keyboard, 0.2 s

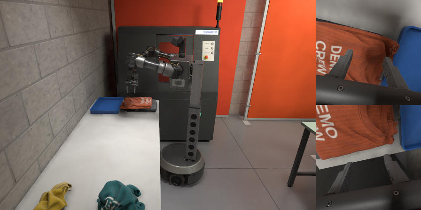R -265 712 2273, 0 100 -1, -100 0 0, 60. L -264 714 2034, 0 100 -1, -100 0 -1, 60. Base. Camera 934, 0 39 92, 100 -1 0

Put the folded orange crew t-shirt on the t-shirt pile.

R> a4 f6 x20 L> a4 f6 w2 x22
